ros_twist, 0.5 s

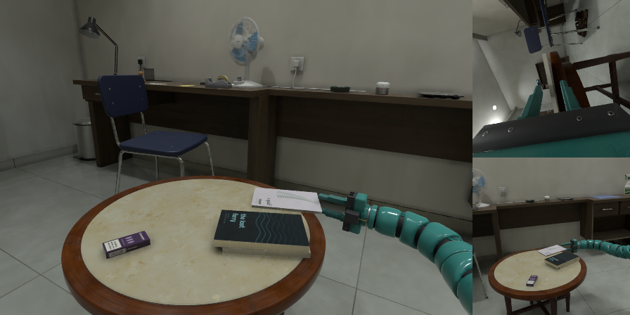R 877 -321 465, 76 65 0, 0 0 -100, 36. Camera 220 160 852, 91 -28 -30, -28 -96 3

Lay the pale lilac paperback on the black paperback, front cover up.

twist: {linear: {x: 0.029, y: 0.023, z: 0.001}, angular: {x: 0.00, y: 0.00, z: 0.00}}
gripper: {position: 0.036}
